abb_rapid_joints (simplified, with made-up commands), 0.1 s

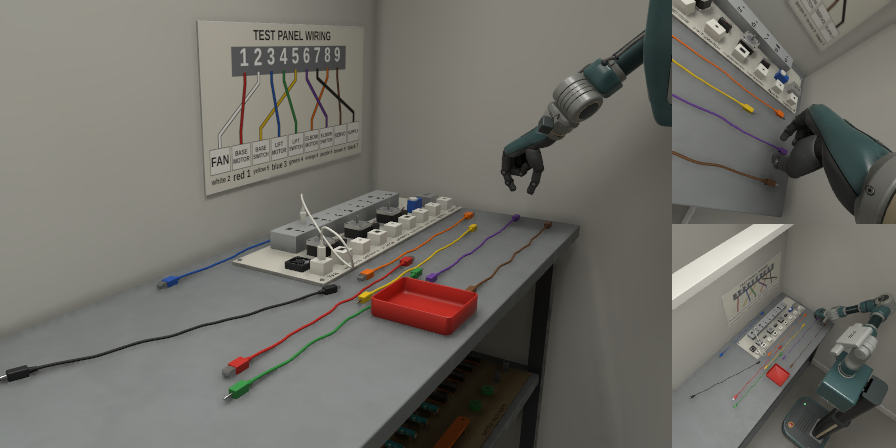R joints 15 101 -57 113 26 -29 70, 388 -486 98, -2 -18 -98, 99 -14 0, 13, tips 15 27 124, 15 66 125, 6 43 74, -10 40 66, -22 39 60. Torso joints 780. Base. Camera 13 854 399, 51 -81 -28, -85 -53 1
MoveAbsJ [15.4,101.5,-57.4,113.3,25.9,-28.6,70.3], v10, fine, tool0;
g_MoveTo 12.7;
Set_thumb [15.2,27.1,124.1];
Set_index [14.8,66.4,125.1];
Set_middle [6.2,43.2,74.3];
Set_ring [-10.1,40.3,66.0];
Set_little [-21.6,39.1,59.8];
Set_torso [779.7];
Set_base [0.0,0.0,0.0];

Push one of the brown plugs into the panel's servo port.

MoveAbsJ [17.7,104.4,-67.0,112.9,9.4,-26.2,76.5], v400, fine, tool0;
g_MoveTo 13.3;
Set_thumb [15.7,27.0,124.1];
Set_index [14.6,65.8,125.0];
Set_middle [6.1,43.4,74.6];
Set_ring [-10.1,40.5,66.4];
Set_little [-20.9,38.9,59.3];
